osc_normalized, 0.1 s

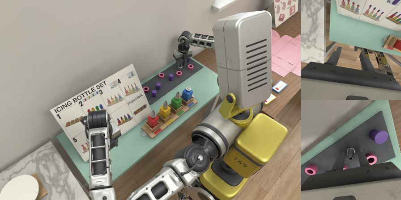R 539 -354 22, 0 0 -100, -39 -92 0, 37. L 320 370 193, 1 0 -100, -5 -100 0, 57. Base. Camera -37 497 947, 43 -43 -79, -70 -71 0

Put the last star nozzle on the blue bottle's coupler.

[0.000, 0.000, 0.000, 0.000, 0.000, 0.000, 0.99, 0.000, 0.000, 0.000, 0.000, 0.000, 0.000, -0.04, 0.000, 0.000, 0.000]
